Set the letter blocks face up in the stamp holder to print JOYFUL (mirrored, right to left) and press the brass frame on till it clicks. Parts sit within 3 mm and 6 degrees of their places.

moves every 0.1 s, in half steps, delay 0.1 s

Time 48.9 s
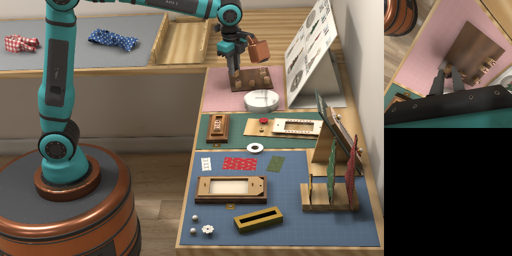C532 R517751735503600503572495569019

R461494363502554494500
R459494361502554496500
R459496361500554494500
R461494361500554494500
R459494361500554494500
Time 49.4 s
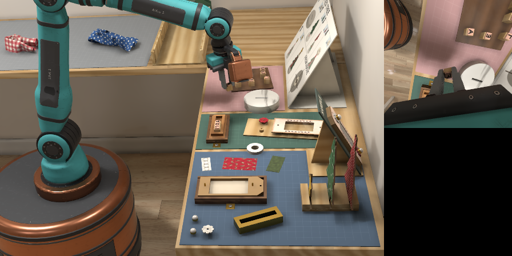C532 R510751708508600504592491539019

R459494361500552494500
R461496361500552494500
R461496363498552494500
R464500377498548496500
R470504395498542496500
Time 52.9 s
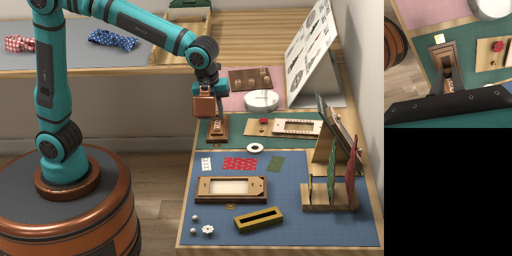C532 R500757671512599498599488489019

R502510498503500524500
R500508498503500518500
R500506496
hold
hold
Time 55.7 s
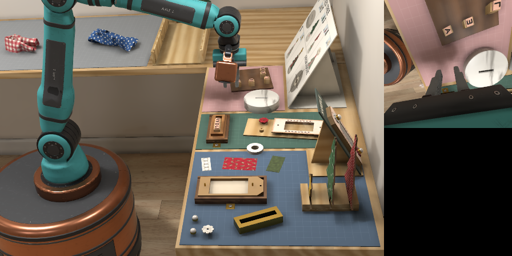C532 R515753717500600499600500491029

R592500621
R594500619
R594500619
R592502615502498498500
R582506605
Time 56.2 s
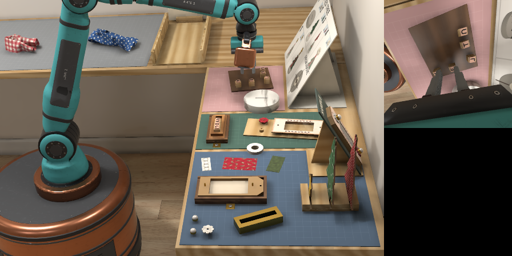C532 R532753741499600499600501492029

R569510586
R546512560
R527512535
hold
hold
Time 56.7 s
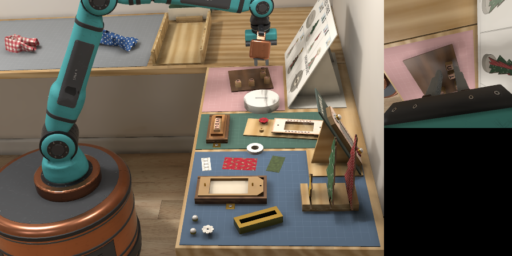C532 R544755756500600500600500493029

hold
R500498500500500500500
hold
hold
hold
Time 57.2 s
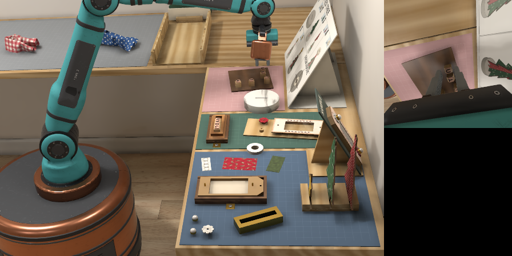C532 R545756757500600500600500493029

hold
hold
R496496498
R496496496
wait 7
R498502498
R498508498
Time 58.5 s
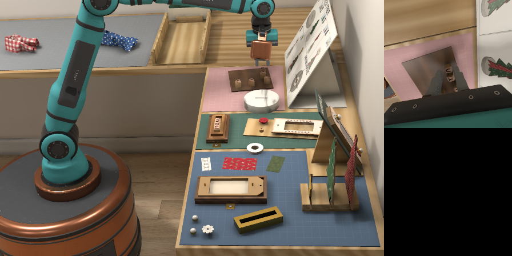C532 R545756757500600500600500493029

R498520498
R498528498
R498528498
R498522498
R498514500
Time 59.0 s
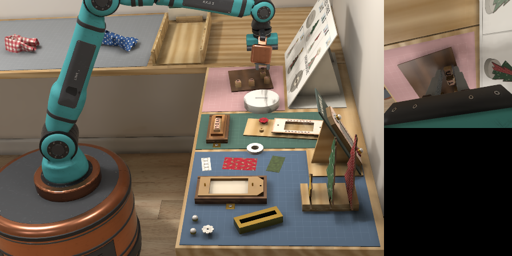C532 R545761757500600500600500493029

R498506500
hold
hold
R498496498500498500471
hold
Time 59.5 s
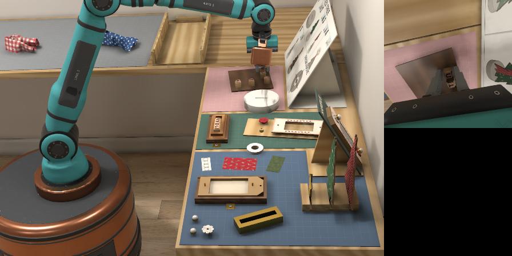C532 R545762757500600500600500493029

hold
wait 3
R498490500
R498478498
R496460496
R492446490500502498500
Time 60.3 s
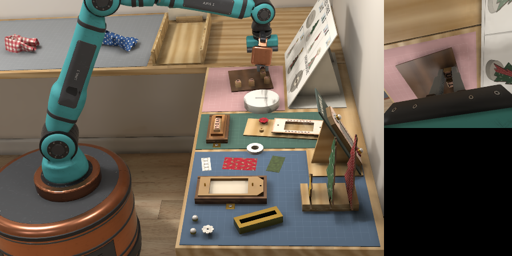C532 R545761757500600500600500494019

R481444469
R468452445500502496500
R453466416
R440480392500502494500
R432486378498502494500
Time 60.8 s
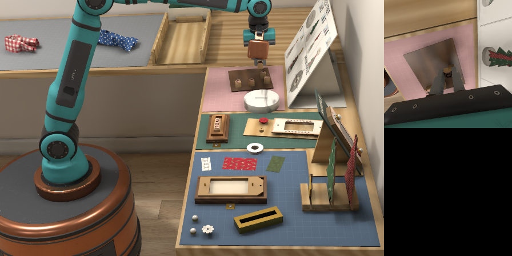C532 R541753750501600500600499493019

R428492371498502494500
R426492369498502494500
R426494369498502494500
R426494369498502494500
R426494369498502494500
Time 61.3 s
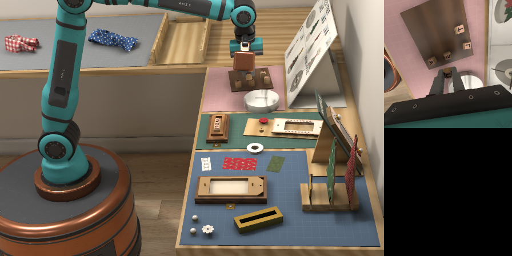C532 R529751727505600500600495492019

R426494369498502494500
R426494369498502494500
R426494369496502494500
R426494369496502494500
R426494369496502494500
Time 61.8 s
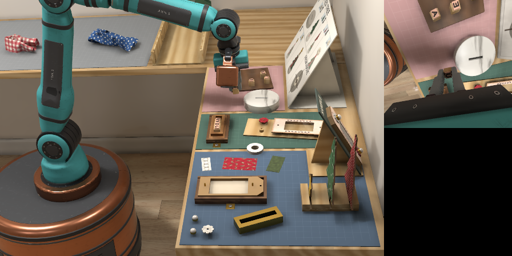C532 R515751702509600500599491490019

R428496371498502494500
R436500386
R445504406498502496500
R462510437
R477510463
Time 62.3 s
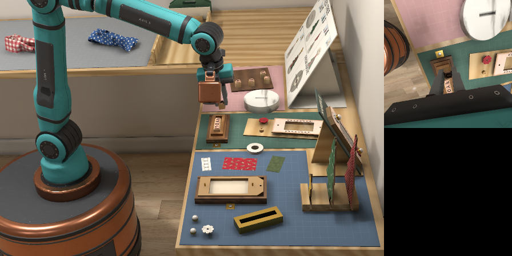C532 R503751679513599499599487489019

hold
hold
hold
R498498500
hold
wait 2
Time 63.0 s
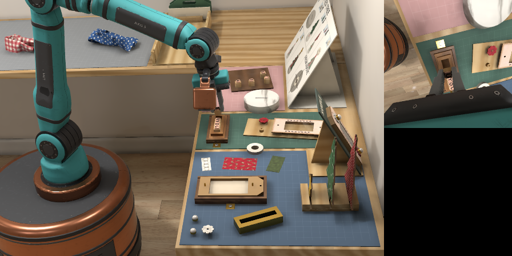C532 R500752674513599498598486489019

hold
R498498502
R498498504
hold
R500498504
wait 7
R498504502
R496512502500498498500
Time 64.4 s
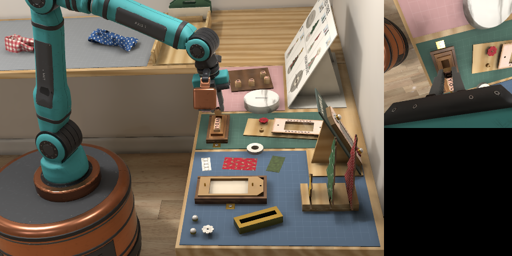C532 R501752674513599498598486489019

R496518502
R496522502
R498518502
R498516502
R498510502
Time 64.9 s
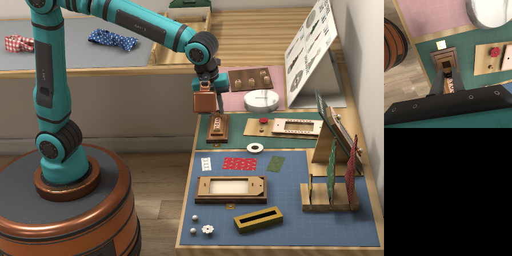C532 R500756674514599499598486490019

R496506502500500502500
R496504500502502508500
R498506500501502516500
R500510498503500522500
R502512498503500524500
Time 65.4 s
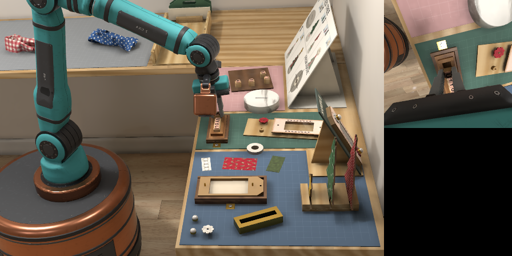C532 R500757674511599499599488489019

R500510498501500518500
R500506498
hold
hold
hold
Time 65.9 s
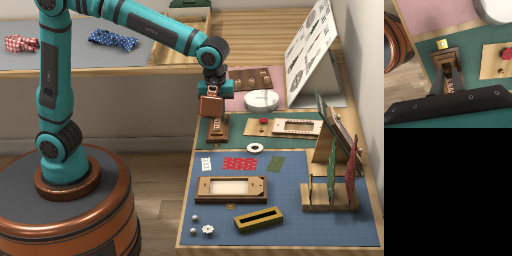C532 R500760674500600500599500489019

R498498500500500500510
hold
hold
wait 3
R498490502
R500480502
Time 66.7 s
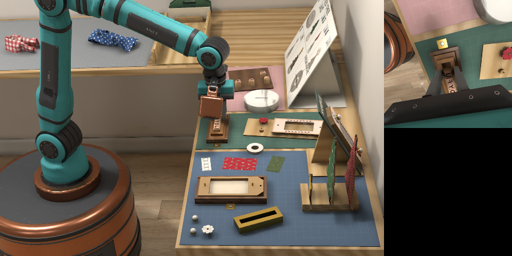C532 R500760674500600500599500489029

R504464508
R511450518
R527440539
R542434561
R559434584
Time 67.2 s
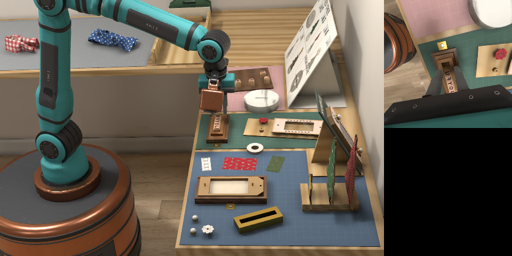C532 R502754676500600500599500489029

R569438600
R576438609
R578442611
R580450611
R578466611
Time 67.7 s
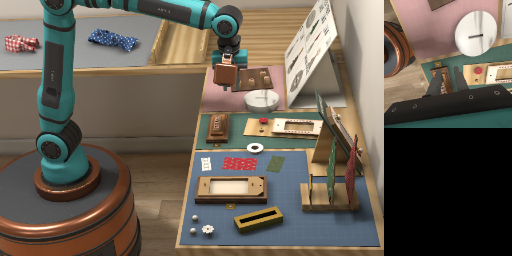C532 R514742693500600499599500489029

R578492613
R578518613
R578538613502502500500
R578550611
R578556611
